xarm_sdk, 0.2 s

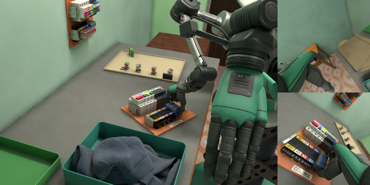R 395 14 31, -1 0 -100, 57 -82 -1, 29, tips 15 15 124, 15 74 126, 7 45 62, -10 43 56, -22 42 51. L 470 577 327, 0 1 -100, -42 -91 -1, 96, tips 15 12 123, 21 -106 124, 4 -106 125, -13 -107 122, -28 -104 102. Base. Camera 641 903 628, -9 -86 -50, -100 8 4
right.set_servo_cartesian([394.8, 14.3, 31.2, -179.7, 0.6, 34.7])
right.set_gripper_position(259)
right.move_thumb(15.0, 15.2, 124.4)
right.move_index(14.9, 73.8, 125.6)
right.move_middle(6.7, 45.0, 62.5)
right.move_ring(-10.0, 43.3, 55.7)
right.move_little(-21.6, 41.8, 51.0)
left.set_servo_cartesian([470.5, 577.0, 327.3, -179.7, 0.5, -24.9])
left.set_gripper_position(850)
left.move_thumb(15.1, 12.0, 123.1)
left.move_index(21.1, -105.7, 124.2)
left.move_middle(4.0, -106.2, 125.3)
left.move_ring(-12.5, -106.9, 121.6)
left.move_little(-28.1, -104.4, 102.2)
base.move(0.0, 0.0, 0.0)

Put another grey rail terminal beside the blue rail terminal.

right.set_servo_cartesian([394.0, 14.4, 32.9, -179.4, 0.6, 34.8])
right.set_gripper_position(126)
right.move_thumb(15.0, 23.2, 123.4)
right.move_index(15.9, 65.5, 124.4)
right.move_middle(6.7, 44.8, 63.1)
right.move_ring(-10.0, 42.3, 56.7)
right.move_little(-21.6, 41.8, 52.0)
left.set_servo_cartesian([470.8, 577.3, 326.2, -179.7, 0.5, -24.8])
base.move(-0.1, -0.1, 0.0)
